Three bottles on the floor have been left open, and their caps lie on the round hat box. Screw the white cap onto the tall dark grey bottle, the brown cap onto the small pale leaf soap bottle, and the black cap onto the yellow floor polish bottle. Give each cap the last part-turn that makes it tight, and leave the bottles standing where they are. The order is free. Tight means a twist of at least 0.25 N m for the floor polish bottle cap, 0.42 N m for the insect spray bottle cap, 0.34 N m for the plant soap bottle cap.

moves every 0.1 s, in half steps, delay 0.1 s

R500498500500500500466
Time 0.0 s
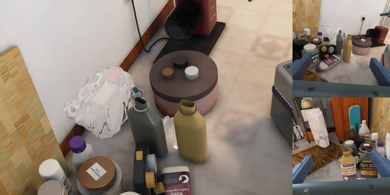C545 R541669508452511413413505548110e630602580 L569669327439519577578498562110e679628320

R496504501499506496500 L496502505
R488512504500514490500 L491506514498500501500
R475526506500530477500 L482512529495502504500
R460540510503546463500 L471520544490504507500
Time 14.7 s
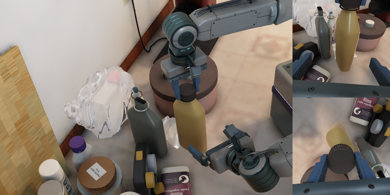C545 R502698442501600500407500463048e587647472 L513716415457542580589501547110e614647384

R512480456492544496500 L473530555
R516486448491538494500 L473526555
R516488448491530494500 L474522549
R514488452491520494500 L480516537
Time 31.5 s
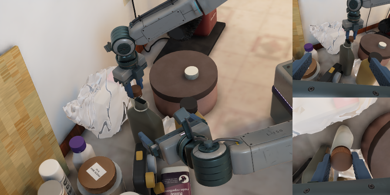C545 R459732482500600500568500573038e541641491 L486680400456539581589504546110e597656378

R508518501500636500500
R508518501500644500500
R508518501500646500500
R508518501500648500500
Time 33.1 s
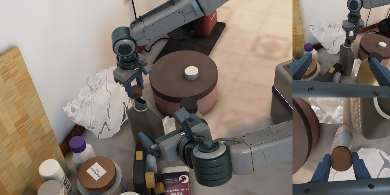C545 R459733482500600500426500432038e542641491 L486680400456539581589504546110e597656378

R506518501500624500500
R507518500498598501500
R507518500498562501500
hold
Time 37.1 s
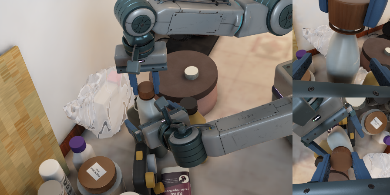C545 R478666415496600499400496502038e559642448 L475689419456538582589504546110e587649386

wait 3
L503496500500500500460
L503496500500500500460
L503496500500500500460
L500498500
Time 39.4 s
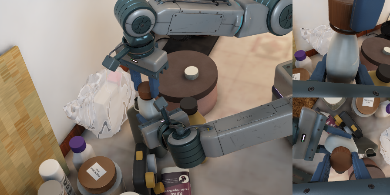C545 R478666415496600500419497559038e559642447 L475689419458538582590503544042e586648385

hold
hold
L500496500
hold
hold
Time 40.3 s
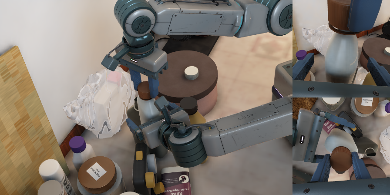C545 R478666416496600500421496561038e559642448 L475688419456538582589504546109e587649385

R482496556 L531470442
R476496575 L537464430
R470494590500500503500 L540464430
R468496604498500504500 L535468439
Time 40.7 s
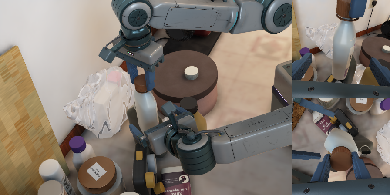C545 R475666423495600500421496561038e557644454 L480685410456538582589504546109e592653382

R466496612 L526476458
R468496621498500504500 L515486476
R467496627 L507492490
R469496633498502501500
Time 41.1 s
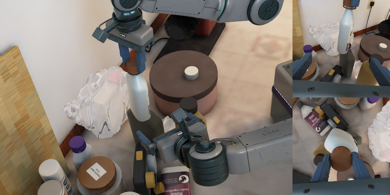C545 R469666441493600498421495561038e552647468 L484681402456538582589504546109e597655378

R469496636499502498500 L502496499
R470498634499502496500
R473504628501500494500
R475518611501500494500
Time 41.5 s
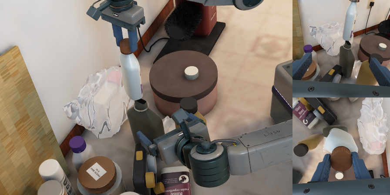C545 R464667464494600497421497561038e548647488 L485681401456538582589504546109e597656378

R481538592502500496500
R487568562502502496500
R492592536504500495500
R496614515
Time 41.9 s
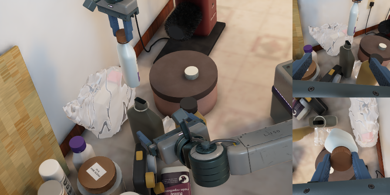C545 R460673480497600498421499561038e546645500 L485681402456538582589504546109e597656378

R500624503503500498500
R502630499
R502632496502500499500
R502632496
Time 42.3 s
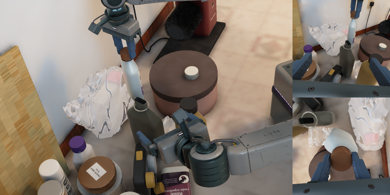C545 R459694482499600500421500562038e548647499 L485681402456538582589504546109e597656378

R502630496
R502620499501500502500
R500606497
R500584497
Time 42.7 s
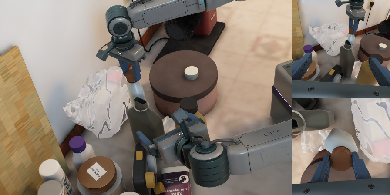C545 R459717482500600500421500562038e548647496 L485681402456538582589504546109e597656378

R500564497
R502542499
R502526499
R502514499
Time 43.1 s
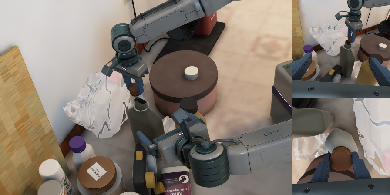C545 R459731482500600500421500562038e544644492 L485681402456538582589504546109e597656378

R499506498
hold
hold
hold
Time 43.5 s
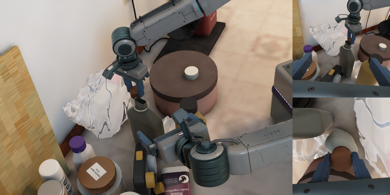C545 R459733482500600500421500562038e542642491 L485680402456538582589504546109e597655378

hold
R503502500500500500528
hold
hold
hold
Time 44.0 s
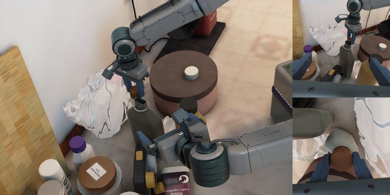C545 R459733482500600500421500562053e542642491 L485680402456538582589504546109e597655378

hold
hold
R500488500500498500508
R500478500500494500500
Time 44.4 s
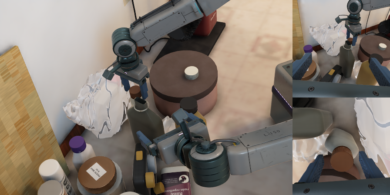C545 R459734482500600500421500562074e542642491 L485680402456538582589504546109e597655378

R504462502500480500500
R511450504500464500500
R523446510500440500500
R536450518500418500500
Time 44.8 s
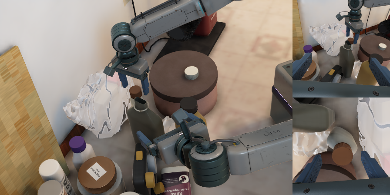C545 R460728482500600500414500551074e545644493 L485681402456538582589504546109e597655378

R553462528500402500500
R569476533500392500500
R579490539500386500500
R584498542500384500500
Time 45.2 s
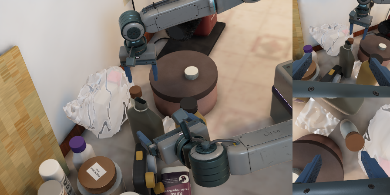C545 R469722486500600500400500498074e555652500 L485681402456538582589504546109e597655378

R587502543500384500500
R587506543500384500500
R587510543500384500500
R585516544500384500500
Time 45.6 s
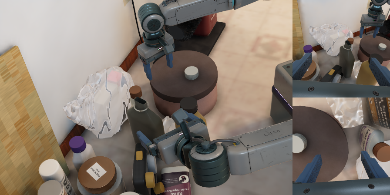C545 R483723494499600500423499436074e570659510 L485680402456538582589504546109e597655378

R584518542502384499500
R584520542502384499500
R579518539500388500500
R573516538500398500500
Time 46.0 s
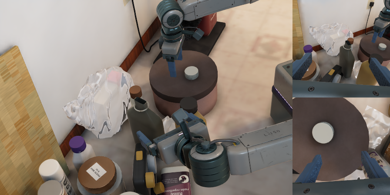C545 R497726501500600500479500402074e583662519 L485680402456538582589504546109e597655378

R559512529500416500500
R544510522500438500500
R530506513500462500500
hold
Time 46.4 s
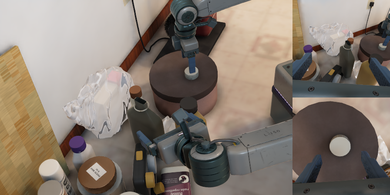C545 R506729505500600500525500403074e593662527 L485680402456538582589504546109e597655378

hold
R501496502500498500500
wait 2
R500506500
R500516500
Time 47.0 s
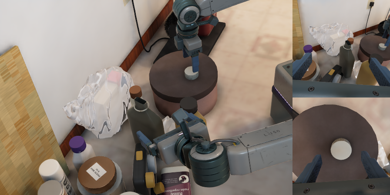C545 R508729506500600500530500405074e595661528 L485680402456538582589504546109e597655378

R499530498
R500540500
R499546498
R502546499
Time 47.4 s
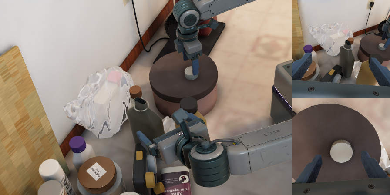C545 R507734506500600500530500405074e594662526 L485680402456538582589504546109e597655378

R499536498
R500524500
R500512500
hold
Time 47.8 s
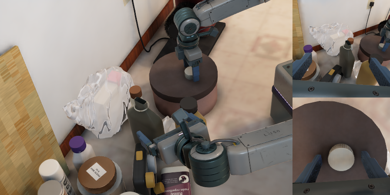C545 R507741506500600500530500405074e593663524 L485681402456538582589504546109e597655378

hold
R502498499500500500460
R500498500500500500460
R500498500500500500460
hold
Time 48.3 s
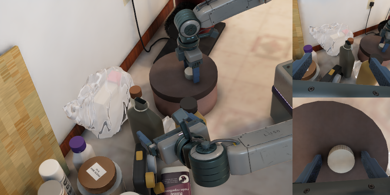C545 R507741506500600500530500405074e593663523 L485681402456538582589504546109e597655378

R500496500500500500460
R500496500500500500490
R500496500500500500490
R500498500500500500490
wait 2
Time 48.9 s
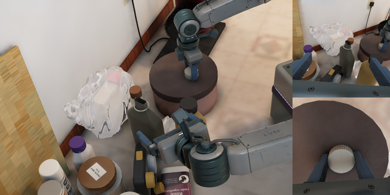C545 R507742506500600499530499405047e593663523 L485680402456538582589504546109e597655378

R502496499
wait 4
R500484500501494502500
R498470497501486502500
R492450489501470502500
R485434476500450500500
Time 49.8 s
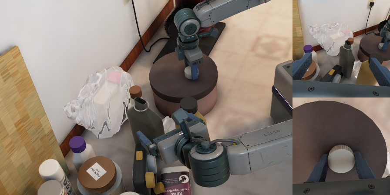C545 R507740506500600500533500406047e593663524 L485681402456538582589504546109e597655378

R473420460500426500500
R463412447502406499500
R457412435502394499500
R451416427500388500500
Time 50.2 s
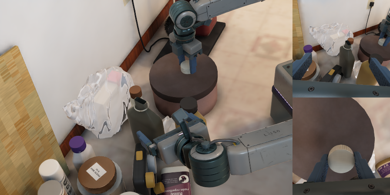C545 R504728501500600500565500424047e591663522 L485680402456538582589504546109e597655378

R448418424500384500500
R447420422500382500500
R446424421500382500500
R445432419500384500500
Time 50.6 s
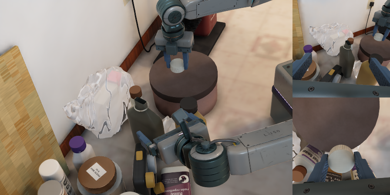C545 R495715488500600500598500479047e582663512 L485681402456538582589504546109e597655378

R442446416500384500500
R439460411501384502500
R437476405501382502500
R436488403501384502500
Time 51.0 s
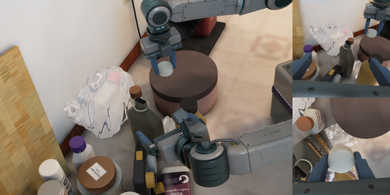C545 R486706475500600500590500544047e572661499 L485680402456538582589504546109e597655378

R440496410500392500500
R446500421498404501500
R459500438498426501500
R471498457498448501500
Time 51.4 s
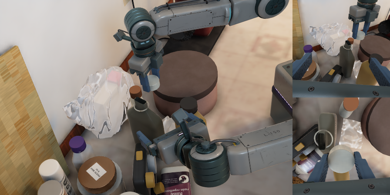C545 R475705459501600500546499589047e562656484 L485681402456538582589504546109e597655378

R484496475500472500500
hold
R499498496
hold
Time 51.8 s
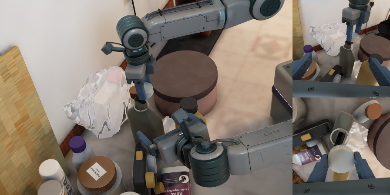C545 R471705454500600500525500597047e558653480 L485681402456538582589504546109e597655378

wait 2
R496500501
R488506504
R479514506
R473522508
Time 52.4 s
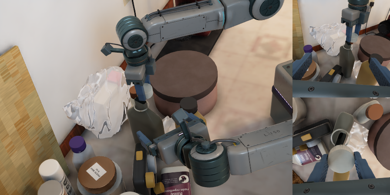C545 R471706454500600500525500597047e557653480 L485680402456538582589504546109e597655378

R476528505
R484530505
R491532502
R498532501
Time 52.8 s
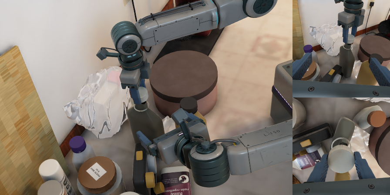C545 R467710455501600500525500597047e553650480 L485681402456538582589504546109e597655378

R500530500
R500528500
R500522500
R500516500
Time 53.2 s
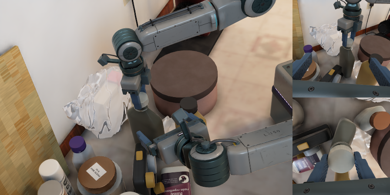C545 R466716455501600500525500597047e552649479 L485680402456538582589504546109e597655378

hold
hold
hold
R503510500
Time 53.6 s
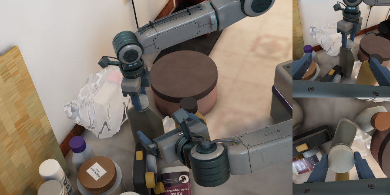C545 R466717455500600500525500597047e552649479 L485680402456538582589504546109e597655378

R506516501498502501500
R506516501498522501500
R506516501498550501500
R506516501500588500500
R506518501500616500500
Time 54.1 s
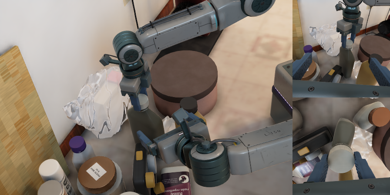C545 R466717455500600500540500592047e552649479 L485680402456537582589504546109e597655378

R506518501500636500500
R506518501500644500500
R506518501500648500500
R506518501500648500500
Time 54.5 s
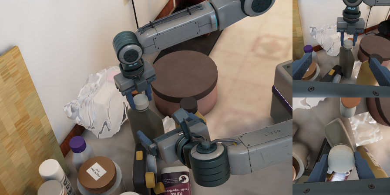C545 R466717455500600500592500540047e552649479 L485680402456537582589504546109e597655378

R506518501500648500500
R506518501500648500500
R506518501500648500500
R504518502500648500500
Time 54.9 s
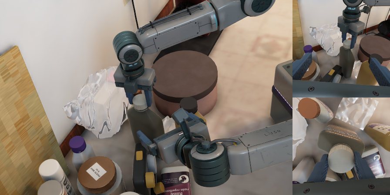C545 R466717455500600500591500459047e552649479 L485680402456537582589504546109e597655378

R504518502500648500500
R504518502500648500500
R504518502500648500500
R504518502500648500500
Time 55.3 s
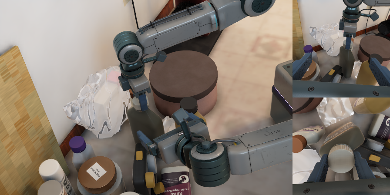C545 R466718455500600500530500405047e552649479 L485680401456537582589504546109e597655378

R504518502500648500500
R504518502500648500500
R504518502500648500500
R506518501500644500500
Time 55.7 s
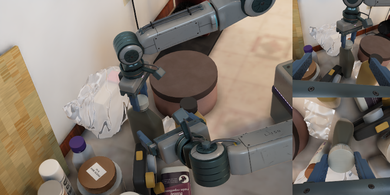C545 R466718455500600500449500414047e552649479 L485680401456537582589504546109e597655378

R506518501500624500500
R507518502500598500500
R506518501499560498500
R504518502499532498500
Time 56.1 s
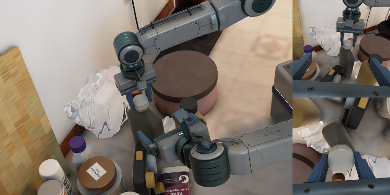C545 R466718455499600500406500465047e552649479 L485680402456537582589504546109e597655378

hold
R504518502500504500500
hold
hold
hold
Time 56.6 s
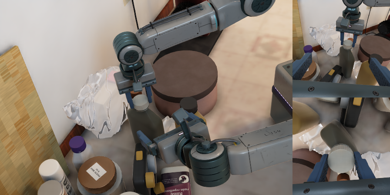C545 R466718455500600500404500473047e552649479 L485680402456537582589504546109e597655378

R504510502
R504500502
R504480502
R503454500
R500416500
